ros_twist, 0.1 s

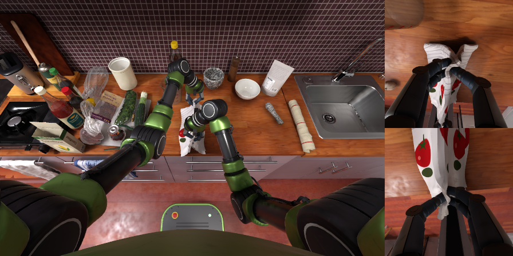R 460 -11 985, 0 0 -100, 0 -100 0, 0, tips 0 -10 145, 12 2 146, -12 2 146. L 672 -9 985, 0 2 -100, 0 -100 -2, 0, tips 0 10 145, 12 -3 147, -12 -4 146. Base. Head 0 60. Camera 102 0 1700, 50 0 -87, 0 -100 0

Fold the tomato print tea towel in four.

right_twist: {linear: {x: -0.037, y: 0.056, z: 0.090}, angular: {x: 0.12, y: 0.01, z: 0.00}}
right_gripper: {position: 0.000}
right_thumb: {thumb_x: 0.000, thumb_y: 0.000, thumb_z: 0.000}
right_index: {index_x: 0.000, index_y: 0.000, index_z: 0.000}
right_middle: {middle_x: 0.000, middle_y: 0.000, middle_z: 0.000}
left_twist: {linear: {x: -0.029, y: 0.053, z: 0.088}, angular: {x: 0.08, y: -0.01, z: 0.00}}
left_gripper: {position: 0.000}
left_thumb: {thumb_x: 0.000, thumb_y: 0.000, thumb_z: 0.000}
left_index: {index_x: 0.000, index_y: 0.000, index_z: 0.000}
left_middle: {middle_x: 0.000, middle_y: 0.000, middle_z: 0.000}
cmd_vel: {linear: {x: 0.000, y: 0.000}, angular: {z: 0.00}}
head: {pan: 0.00, tilt: 0.00}
